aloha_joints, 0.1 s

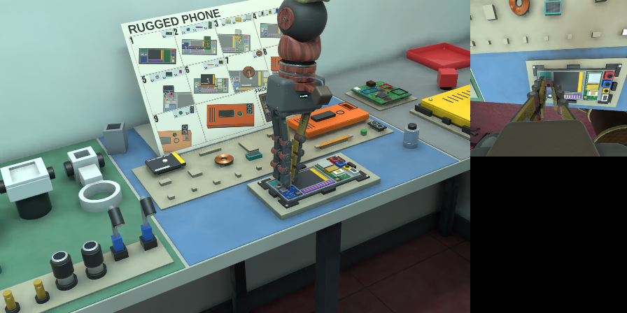R joints -45 30 31 97 27 21 13, 382 411 43, -8 15 -99, 11 -98 -16, 12. Torso joints 256. Camera -375 778 545, 83 -29 -48, -36 -93 -6
[-0.778, 0.526, 0.544, 1.689, 0.473, 0.369, 0.221, 0.09, 0.256]

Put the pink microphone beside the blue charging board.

[-0.775, 0.534, 0.545, 1.682, 0.478, 0.377, 0.215, 0.08, 0.256]
